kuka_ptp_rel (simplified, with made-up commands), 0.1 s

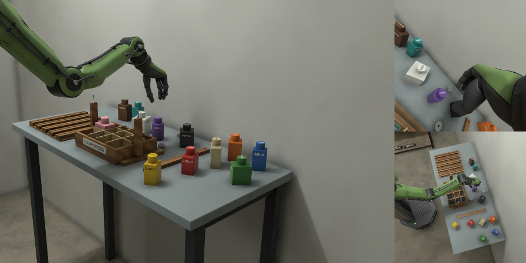R joints 36 9 77 -75 -7, 669 -263 176, 1 -20 -98, 100 0 1, 40, tips 15 19 125, 24 74 125, 6 74 125, -10 40 66. Torso joints 856. Base. Camera -509 -1256 557, 78 53 -32, 57 -82 4

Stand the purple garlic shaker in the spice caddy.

PTP_REL {A1 0.36, A2 -0.54, A3 -2.96, A4 2.93, A5 -2.07}
GRIP(40.1)
